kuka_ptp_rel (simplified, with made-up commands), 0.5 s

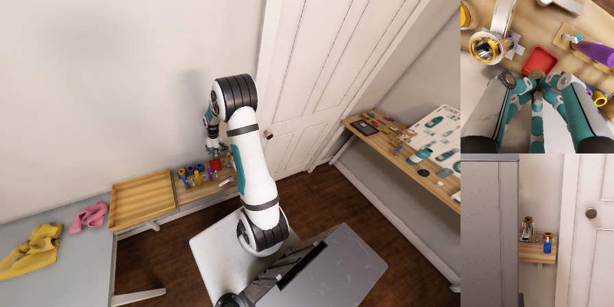R joints 11 35 105 0 40 -63, 576 -98 154, 0 0 -100, 61 79 0, 16, tips 0 -16 145, 16 -4 145, 9 14 145, -9 12 145, -15 -5 145. Torso joints 759. Camera 7 147 900, 53 -33 -78, -53 -85 0

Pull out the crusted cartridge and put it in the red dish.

PTP_REL {A1 -0.69, A2 6.82, A3 -1.07, A4 0.04, A5 -5.79, A6 0.65}
GRIP(33.0)
SET_thumb({thumb_x 0.0, thumb_y 5.9, thumb_z -6.9})
SET_index({index_x -6.0, index_y 1.7, index_z -12.0})
SET_middle({middle_x -3.7, middle_y -5.2, middle_z -12.0})
SET_ring({ring_x 3.3, ring_y -4.9, ring_z -11.0})
SET_little({little_x 6.0, little_y 2.0, little_z -11.0})
